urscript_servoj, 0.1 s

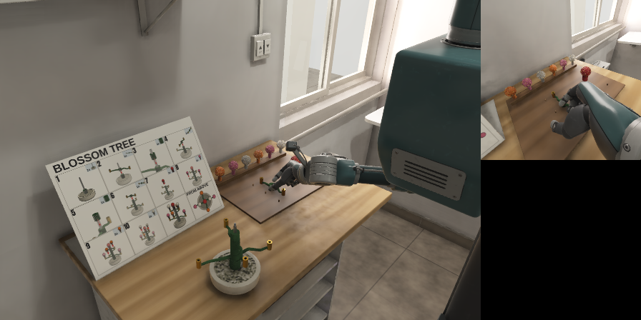R joints -1 27 -36 110 -28 -67 125, 499 -126 72, 59 34 -73, 49 -87 0, 20, tips 15 22 124, 15 72 125, 7 43 74, -10 40 66, -22 39 59. Torso joints 816. Camera -97 619 703, 61 -61 -50, -70 -71 1
servoj([-0.0139, 0.4632, -0.6260, 1.9215, -0.4914, -1.1666, 2.1855])
rq_move(201)
set_thumb([0.015, 0.022, 0.124])
set_index([0.015, 0.072, 0.125])
set_middle([0.007, 0.043, 0.074])
set_ring([-0.010, 0.040, 0.066])
set_little([-0.022, 0.039, 0.059])
set_torso([0.816])

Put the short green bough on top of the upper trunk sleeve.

servoj([0.0152, 0.4485, -0.5786, 1.8329, -0.4809, -1.1523, 2.2080])
set_thumb([0.016, 0.022, 0.124])
set_middle([0.006, 0.043, 0.074])
set_little([-0.021, 0.040, 0.059])
